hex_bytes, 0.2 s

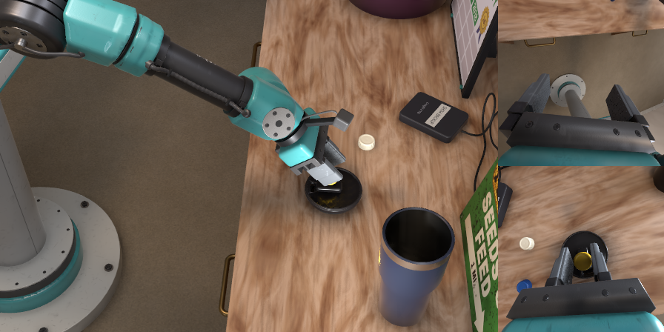R 122 1005 898, 64 76 -13, -20 0 -98, 31. L -93 814 1327, 19 91 -37, -35 -29 -89, 94. Camera 1837, -1 74 67, 100 2 0

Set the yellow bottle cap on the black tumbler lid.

7C07F686A800800800B3B801800800800800800000
